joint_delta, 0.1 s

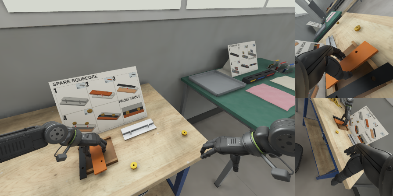R joints 83 99 -89 138 98 -50 -20, 342 -271 1007, 0 0 -100, 58 81 0, 81, tips 13 -10 103, 18 89 104, 3 90 105, -11 90 102, -24 88 86. L joints 84 57 -105 102 104 -38 -35, 493 169 906, 1 -1 -100, -35 94 -1, 41, tips 13 -12 105, 20 -66 105, 5 -66 105, -8 -34 51, -18 -33 46. Torso joints 746. Base. Head -7 36. Camera 140 -11 1433, 81 -10 -58, -12 -99 0

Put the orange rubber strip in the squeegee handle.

Rt500500500i500500500m500500500r500500500l500500500 L503501501502500498502486t502472493i499514497m500514496r500500498l500499498 B500500500
